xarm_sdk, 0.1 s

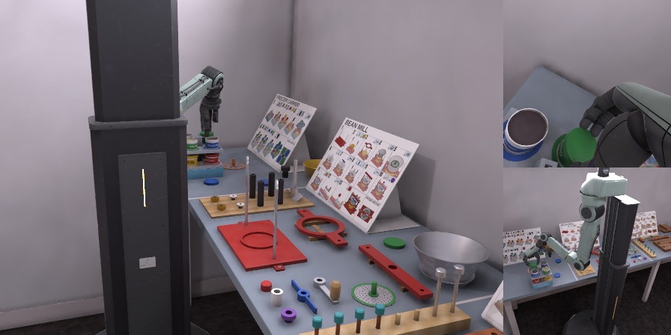R 418 -331 164, 0 0 -100, 97 -23 0, 50, tips 19 21 149, 31 89 150, 8 89 150, -14 50 72. Base. Camera -1476 146 600, 90 -32 -29, -33 -94 2
arm.set_servo_cartesian([418.3, -331.0, 164.1, -179.8, 0.1, 76.7])
arm.set_gripper_position(367)
arm.move_thumb(18.8, 20.6, 148.6)
arm.move_index(31.3, 89.3, 149.7)
arm.move_middle(7.9, 89.4, 149.8)
arm.move_ring(-13.5, 50.1, 71.6)
base.move(0.0, 0.0, 0.0)

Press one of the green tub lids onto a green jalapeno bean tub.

arm.set_servo_cartesian([418.9, -330.3, 159.0, -179.9, 0.1, 76.7])
arm.set_gripper_position(250)
arm.move_thumb(22.3, 61.7, 136.9)
arm.move_index(28.8, 68.8, 145.6)
arm.move_middle(7.2, 69.6, 142.8)
arm.move_ring(-13.5, 51.1, 68.6)
